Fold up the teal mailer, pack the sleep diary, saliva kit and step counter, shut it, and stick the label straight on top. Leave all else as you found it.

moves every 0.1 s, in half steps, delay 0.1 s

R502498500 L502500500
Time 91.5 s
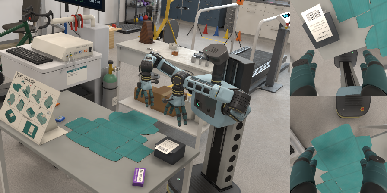C524 R514703694500600500549500413112t519434631i519566631m481566631r481434631e527661768 L553692622500600500451500587112t519566631i519434631m481434631r481566631e623650593

R502496500 L502496500
R502488500e500490498 L502488500e498490500
R502478502e500478498 L502476502e498478500
R502464502e500464500 L502464502e498464500
R502454502e500456498 L502454502e498456500
R502442500e500450496 L502442502e498450502
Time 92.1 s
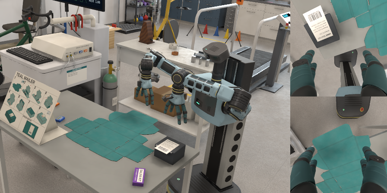C524 R514698694500600500549500413112t519434631i519566631m481566631r481434631e527656768 L553687623500600500451500587112t519566631i519434631m481434631r481566631e623645593

R502438500e500448496 L502438500e498448502
R502440500e500448496 L502442500e498448502
R502446500e500450498 L502446500e498450500
R502448500e500450498 L502448500e498450500
R502450502e500450498 L502450502e498450500
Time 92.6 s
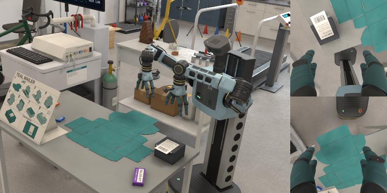C524 R514686694500600500549500413112t519434631i519566631m481566631r481434631e527644768 L553675622500600500451500587112t519566631i519434631m481434631r481566631e623633594

R502448502e500450498 L502450502e498450500
R502450502e500450498 L502450502e498452500
R502452500e498452498 L502452500e498452500
R502450500e498450498 L502450500e498452500
R502450500e498450498 L502450500e498450500
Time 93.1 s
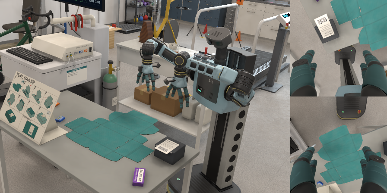C524 R514675694500600500549500413112t519434631i519566631m481566631r481434631e527634768 L553664623500600500451500587112t519566631i519434631m481434631r481566631e623622594

R502448502e500448498 L502448500e498450500
R502448502e500450498 L502448502e498450500
R502450502e498450498 L502450502e498452500
R502448500e498450498 L502448502e498450500
R502450500e498450498 L502450500e498450500
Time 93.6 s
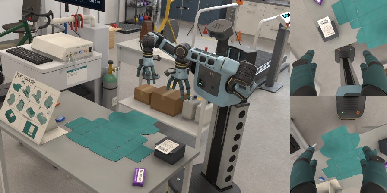C524 R514663694500600500549500413112t519434631i519566631m481566631r481434631e527623768 L553652623500600500451500587112t519566631i519434631m481434631r481566631e623611594

R502448500e500450498 L502448500e498450500
R502450500e500450498 L502450500e498452500
R502450500e500450498 L502450500e498452500
R502450502e498452498 L502450502e498450500
R502454502e498452500 L502456502e498450498
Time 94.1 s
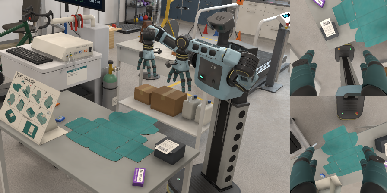C524 R514653694500600500549500413112t519434631i519566631m481566631r481434631e527612768 L553642622500600500451500587112t519566631i519434631m481434631r481566631e623601594

R502464502e498458500 L504464502e500456498
R502478500e498470500 L504478500e500472498
hold
L502496500
hold
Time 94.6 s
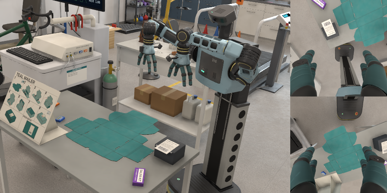C524 R514648694500600500549500413112t519434631i519566631m481566631r481434631e527606768 L553637622500600500451500587112t519566631i519434631m481434631r481566631e623595593

hold
R504498502
hold
B500501499
B500505496
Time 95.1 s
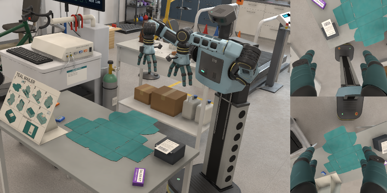C524 R514648694500600500549500413112t519434631i519566631m481566631r481434631e527606768 L553637623500600500451500587112t519566631i519434631m481434631r481566631e623595593

B500512492
B500519488
B499525483
B499532479
B500538475
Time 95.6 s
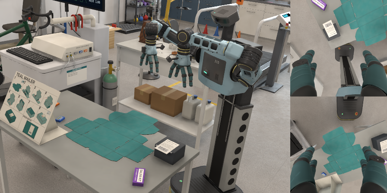C524 R520648690500600500544500410112t519434631i519566631m481566631r481434631e536606764 L555636616500600500456500590112t519566631i519434631m481434631r481566631e623595584

B500543471
B500548467
B500553464
B500558461
B500561459
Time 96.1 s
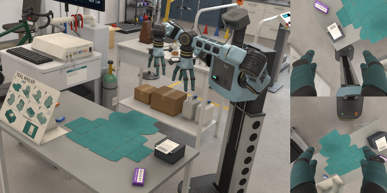C524 R531648680500600500532500405112t519434631i519566631m481566631r481434631e556606752 L557636603500600500468500595112t519566631i519434631m481434631r481566631e620595563

B501565457
B501567455
B501570453
B501571452
B501572451
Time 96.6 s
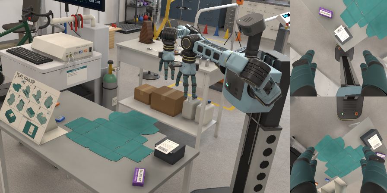C524 R543648666500600500517500401112t519434631i519566631m481566631r481434631e581606732 L556636586500600500483500599112t519566631i519434631m481434631r481566631e612595535

B501572451
B501572451
B501571452
B501569453
B501567455
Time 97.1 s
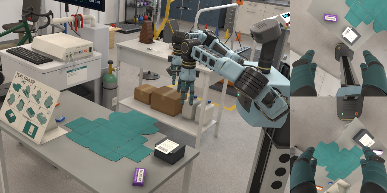C524 R554648648500600500499500400112t519434631i519566631m481566631r481434631e603606706 L553637567500600500501500600112t519566631i519434631m481434631r481566631e598595507

B500564457
B500561459
B500557461
B500552464
B500547468
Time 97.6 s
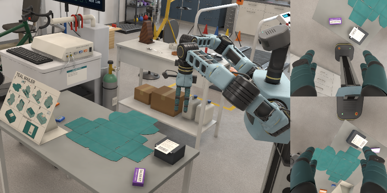C524 R562648631500600500483500401112t519434631i519566631m481566631r481434631e618606682 L547637550500600500517500599112t519566631i519434631m481434631r481566631e584595486

B500542472
B500537476
B500531479
B500524483
B499517488
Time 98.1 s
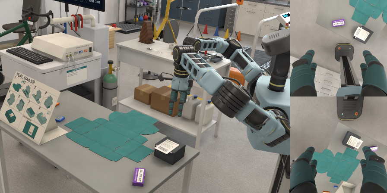C524 R564648621500600500475500403112t519434631i519566631m481566631r481434631e625606667 L543637542500600500525500597112t519566631i519434631m481434631r481566631e573595474

B499511493
hold
B501503499
B503507498
B504513495
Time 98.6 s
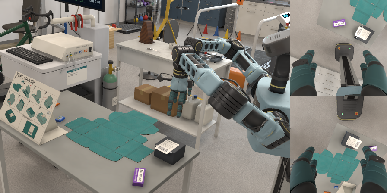C524 R564648621500600500474500403112t519434631i519566631m481566631r481434631e625606664 L542636542500600500526500597112t519566631i519434631m481434631r481566631e571595472

B506518493
B507523492
B509528491
B510533489
B512537487
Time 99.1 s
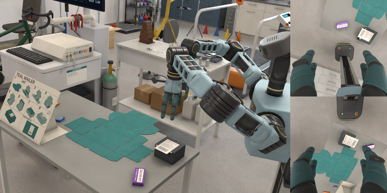C524 R558648611500600500470500404112t519434631i519566631m481566631r481434631e621606653 L533636533500600500529500596112t519566631i519434631m481434631r481566631e561595463

B514542485
B515546484
B516550483
B517553481
B519557480
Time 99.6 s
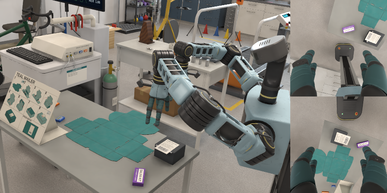C524 R548648596500600500465500406112t519434631i519566631m481566631r481434631e613606633 L519636519500600500535500594112t519566631i519434631m481434631r481566631e542595447

B520560479
B521563478
B522565477
B523567477
B523569476
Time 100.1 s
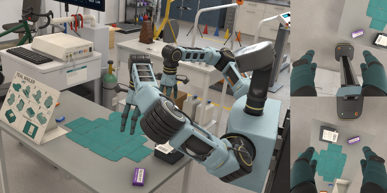C524 R530648573500600500457500410112t519434631i519566631m481566631r481434631e600606607 L495636500500600500543500590112t519566631i519434631m481434631r481566631e513595428

B523570475
B524571475
B524572475
B524573475
B524572475
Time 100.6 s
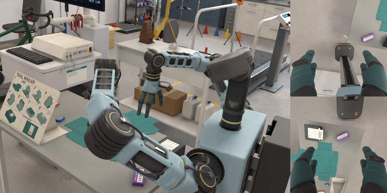C524 R513648554500600500449500414112t519434631i519566631m481566631r481434631e583606579 L471636483500600500551500586112t519566631i519434631m481434631r481566631e480595409

B525572475
B524571475
B523570475
B522568476
B522566477
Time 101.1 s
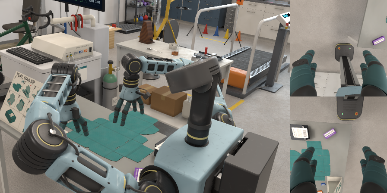C524 R489648532500600500441500419112t519434631i519566631m481566631r481434631e564606553 L440637467500600500559500581112t519566631i519434631m481434631r481566631e446595393

B521563478
B521561479
B519558480
B518555481
B517551482
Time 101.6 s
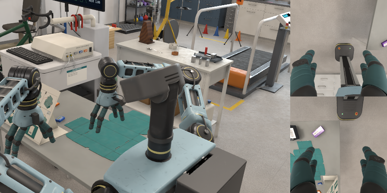C524 R469648518500600500435500424112t519434631i519566631m481566631r481434631e546606533 L416637456500600500565500576112t519566631i519434631m481434631r481566631e415595382

B516547483
B514543485
B512539486
B511534488
B510529490
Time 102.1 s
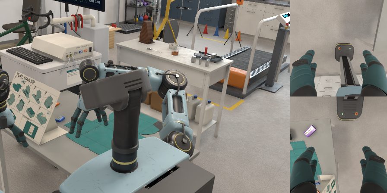C524 R456648509500600500431500427112t519434631i519566631m481566631r481434631e532606519 L399637450500600500569500573112t519566631i519434631m481434631r481566631e394595376

B508524492
B506520493
B504515495
B503509497
hold
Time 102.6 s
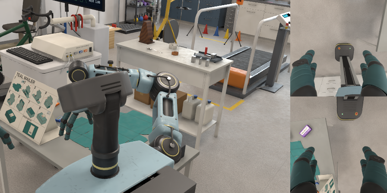C524 R450648506500600500430500429112t519434631i519566631m481566631r481434631e526606514 L393637448500600500570500571112t519566631i519434631m481434631r481566631e384595373

B502501499
B506501497
B512502495
B517503494
B521505493
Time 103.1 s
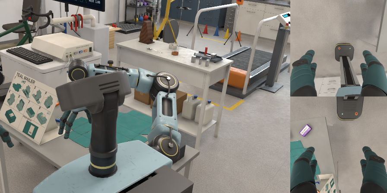C524 R449648509500600500429500430112t519434631i519566631m481566631r481434631e523606516 L391636452500600500571500570112t519566631i519434631m481434631r481566631e380595377

B526505491
B531506489
B535506488
B539507487
B543508485
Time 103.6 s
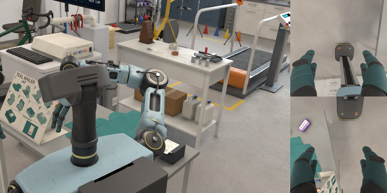C524 R438648522500600500426500433112t519434631i519566631m481566631r481434631e514606524 L377636468500600500574500567112t519566631i519434631m481434631r481566631e365595392

B546509484
B549509483
B552509482
B555510480
B557510480
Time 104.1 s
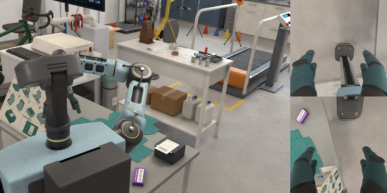C524 R424648542500600500421500438112t519434631i519566631m481566631r481434631e500606538 L359636492500600500579500562112t519566631i519434631m481434631r481566631e343595416

B558510480
B559510479
B560511478
B561511478
B561511479
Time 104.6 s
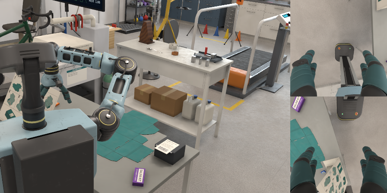C524 R409648566500600500417500445112t519434631i519566631m481566631r481434631e485606556 L341636521500600500583500555112t519566631i519434631m481434631r481566631e319595446

B561511479
B560511479
B559510480
B557510480
B555510481
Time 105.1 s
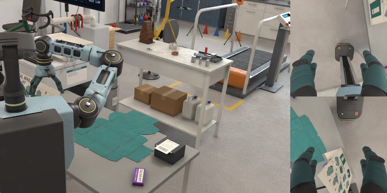C524 R396648591500600500413500451112t519434631i519566631m481566631r481434631e472606575 L325637551500600500587500549112t519566631i519434631m481434631r481566631e297595478

B552509481
B550509483
B547508484
B543508485
B539507486
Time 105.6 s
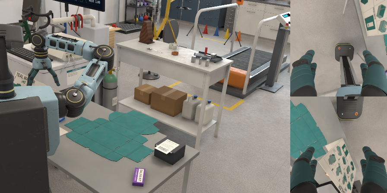C524 R388648609500600500410500456112t519434631i519566631m481566631r481434631e462606592 L314637574500600500590500544112t519566631i519434631m481434631r481566631e281595506

B535507487
B531506489
B527505491
B522504492
B517503494
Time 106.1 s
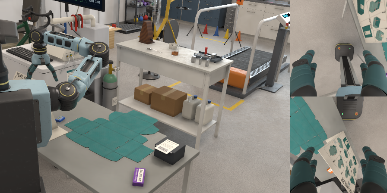C524 R383648622500600500409500460112t519434631i519566631m481566631r481434631e456606602 L308637590500600500591500540112t519566631i519434631m481434631r481566631e272595523

B512502496
B508501498
hold
hold
hold
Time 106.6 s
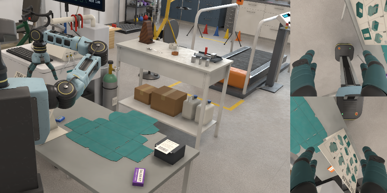C524 R382648625500600500408500460112t519434631i519566631m481566631r481434631e455606604 L307636593500600500592500540112t519566631i519434631m481434631r481566631e271595527

B501500499
B503500494
B507501486
B512501476
B517501467
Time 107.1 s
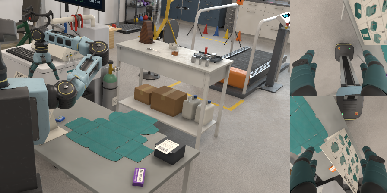C524 R385647627500600500407500464112t519434631i519566631m481566631r481434631e457606604 L309636598500600500593500536112t519566631i519434631m481434631r481566631e270595534

B521500458
B524501450
B527501443
B531501436
B534500431
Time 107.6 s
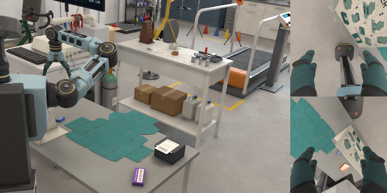C524 R403648637500600500402500482112t519434631i519566631m481566631r481434631e469606600 L322636623500600500598500518112t519566631i519434631m481434631r481566631e272595567

B536500426
B538500422
B540500419
B541500417
B541500416
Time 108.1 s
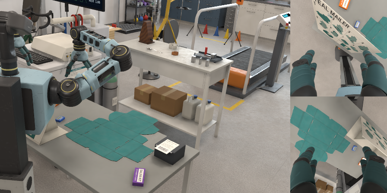C524 R432648645500600500401500511112t519434631i519566631m481566631r481434631e485606590 L351637655500600500599500489112t519566631i519434631m481434631r481566631e287595615

B540500416
B540500418
B539500420
B537500424
B535500428
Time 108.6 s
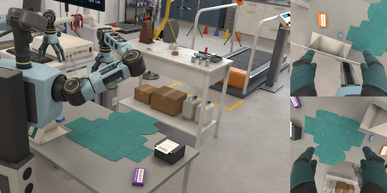C524 R467648643500600500410500543112t519434631i519566631m481566631r481434631e498606576 L393637678500600500590500457112t519566631i519434631m481434631r481566631e316595658

B532500434
B529501440
B526501447
B522501455
B518500463
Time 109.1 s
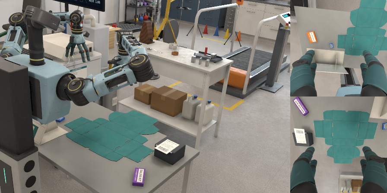C524 R487648636500600500420500560112t519434631i519566631m481566631r481434631e504606563 L422637685500600500580500440112t519566631i519434631m481434631r481566631e344595682

B514500472
B510501481
B505501490
hold
hold
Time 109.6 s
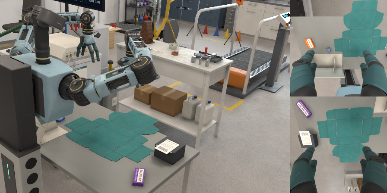C524 R492648633500600500423500564112t519434631i519566631m481566631r481434631e506606559 L429636686500600500577500436112t519566631i519434631m481434631r481566631e353595688

hold
hold
hold
hold
hold
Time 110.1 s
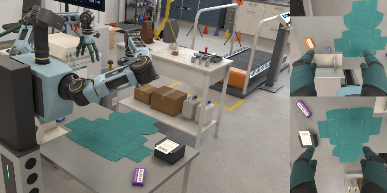C524 R492648634500600500423500564112t519434631i519566631m481566631r481434631e506606559 L429637686500600500577500436112t519566631i519434631m481434631r481566631e353595688

hold
hold
L501502492496498498500
L508506479485494491500
L518508456471486484500e493512509
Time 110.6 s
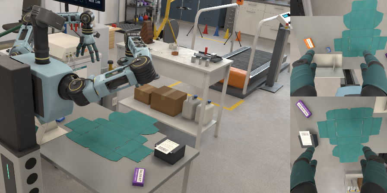C524 R492648633500600500423500564112t519434631i519566631m481566631r481434631e506606559 L430637684503600495578495438112t519566631i519434631m481434631r481566631e353595689

L530506431454476476500e485518511
L539498408435464471500e479524516
L547480390415452469500e472534520
L555452383395438471500e464542523
L561418391374424476500e458548522
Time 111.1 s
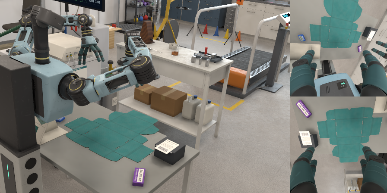C524 R492648633500600500423500564112t519434631i519566631m481566631r481434631e506606559 L439635664528585455586457473112t519566631i519434631m481434631r481566631e348600692

L563384416353412488500e450554520
L563356461334402502500e445560519
L558348519315398519500e441566517
L551366586300398535500e437568511
L542412643291400545500e438566505
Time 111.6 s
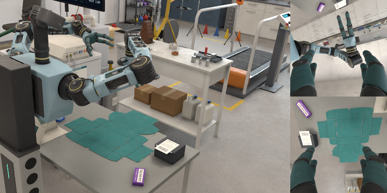C524 R492648633500600500423500564112t519434631i519566631m481566631r481434631e506606559 L454605658575508434566496575112t519566631i519434631m481434631r481566631e337612695

L540488673304404552500e452562504
L542576665338408560500e478552506
L546658625389416569500e507538511
L538720569437430588500e536534517
L515750517470450603500e556526517
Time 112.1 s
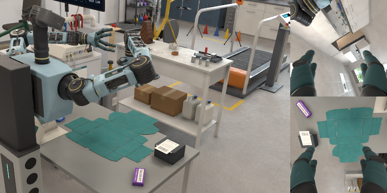C524 R491648634500600500423500564112t519434631i519566631m481566631r481434631e506606559 L465626691599514502487588545112t519566631i519434631m481434631r481566631e333621697

L480758472487474613500e560528517
L443746437494496617500e559522513
L411716415495512615500e557524511
L392676407497524607500e551526510
L386638407496532595500e551522506
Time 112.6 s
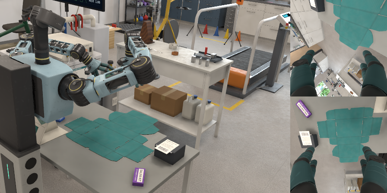C524 R491648633500600500423500564112t519434631i519566631m481566631r481434631e506606559 L452673679563578502429557541112t519566631i519434631m481434631r481566631e344627700

L389602415495536581500e541522505
L402570430493534567500e534520503
L421544448494528551500
L447524466495520535500
L470510480
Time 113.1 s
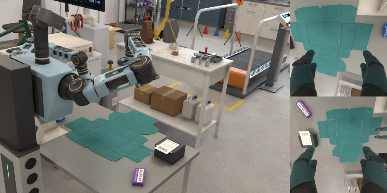C524 R492648633500600500423500564112t519434631i519566631m481566631r481434631e506606559 L432689665520597488421523557112t519566631i519434631m481434631r481566631e350631700

L489504491499504508500
hold
hold
L498498500
R498500498t500502500i500498500m500498500r500502500 Lt500498500i500502500m500502500r500498500
R506520498502500502500t500512500i500488500m500488500r500512500 L507508491502500502500t500495500i500505500m500505500r500495500
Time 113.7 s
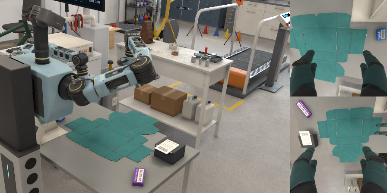C524 R492648633500600500423500564112t519434631i519565631m481565631r481435631e506606559 L431689664516598487421521558112t519566631i519434631m481434631r481566631e351631700

R516546497504500506500 L520520480502500504500t500495500
R526570496509498509500t500511500i500489500m500489500r500511500 L532532471504500506500t500495500i500505500m500505500r500495500
R532580493509498511500t500511499i500490499m500490499r500510499 L536536469504500506500t500496501i500506502m500506502r500494502
R529582492511498513500t500511500i500489500m500489500r500511500 L535538467506500505500t500499500i500501500m500501500r500499500
R528580494511498511500t500511500i500489500m500489500r500511500 L533538467506500505500t500496501i500507502m500507502r500493502
